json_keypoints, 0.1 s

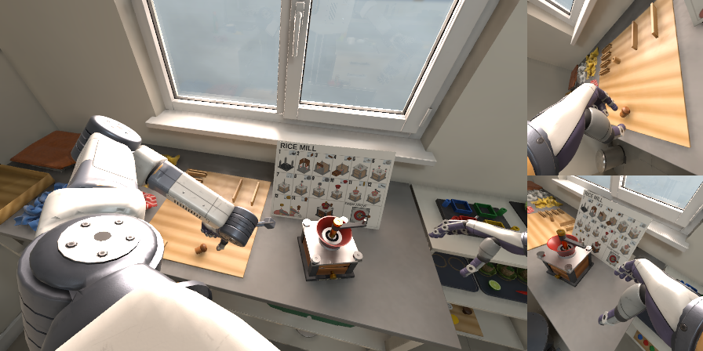R 632 -101 223, -34 27 -90, 61 79 0, 88, tips 15 -4 125, 21 98 125, 4 98 125, -13 99 122, -28 99 105. L 284 411 121, -31 13 -94, -42 -91 1, 18, tips 15 -24 124, 16 -70 125, 6 -44 74, -10 -40 65, -21 -39 59. Base. Camera 110 56 754, 53 49 -69, 68 -74 0
{"right": {"points": [672.8, -132.7, 330.8, 598.9, -143.3, 222.7, 664.7, -58.3, 222.7], "thumb": [14.9, -4.4, 124.6], "index": [20.9, 98.0, 125.2], "middle": [4.2, 98.2, 125.1], "ring": [-12.8, 98.7, 121.7], "little": [-27.9, 98.9, 105.2]}, "left": {"points": [321.5, 394.8, 234.1, 275.9, 393.4, 121.6, 291.7, 427.8, 121.1], "thumb": [15.1, -23.7, 123.8], "index": [15.5, -69.6, 124.7], "middle": [6.1, -43.6, 73.6], "ring": [-9.8, -40.2, 65.4], "little": [-21.3, -38.9, 59.2]}, "base": [0.0, 0.0, 0.000]}

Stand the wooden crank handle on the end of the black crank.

{"right": {"points": [673.1, -132.8, 330.7, 599.2, -143.4, 222.6, 664.9, -58.6, 222.6], "thumb": [15.0, -4.3, 124.6], "index": [20.8, 97.9, 125.3], "middle": [4.3, 98.4, 125.1], "ring": [-12.7, 98.3, 121.4], "little": [-27.8, 99.1, 105.2]}, "left": {"points": [308.7, 436.3, 203.0, 253.1, 434.8, 94.2, 271.8, 477.4, 94.0], "thumb": [14.8, -18.0, 124.3], "index": [14.8, -75.5, 125.4], "middle": [6.1, -43.6, 74.2], "ring": [-9.9, -40.4, 65.6], "little": [-21.4, -39.0, 59.7]}}
